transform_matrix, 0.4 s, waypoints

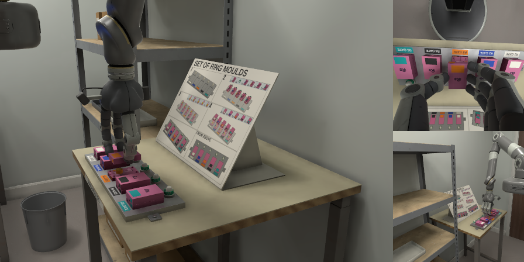R 329 -4 81, -1 3 -100, 1 100 3, 38, tips 0 -33 175, 30 27 178, 0 28 178, -30 29 178. Base. Camera 95 -827 376, 45 85 -28, 89 -46 0
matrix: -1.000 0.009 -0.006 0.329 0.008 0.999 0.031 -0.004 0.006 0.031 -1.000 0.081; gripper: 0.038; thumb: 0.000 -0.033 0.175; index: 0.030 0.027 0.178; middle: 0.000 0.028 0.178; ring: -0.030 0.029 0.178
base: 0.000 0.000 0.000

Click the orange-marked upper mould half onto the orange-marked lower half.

matrix: -1.000 0.013 0.000 0.324 0.013 0.999 0.040 0.001 0.001 0.040 -0.999 0.065; gripper: 0.023; thumb: 0.000 -0.009 0.167; index: 0.030 0.013 0.173; middle: 0.000 0.014 0.174; ring: -0.030 0.016 0.174
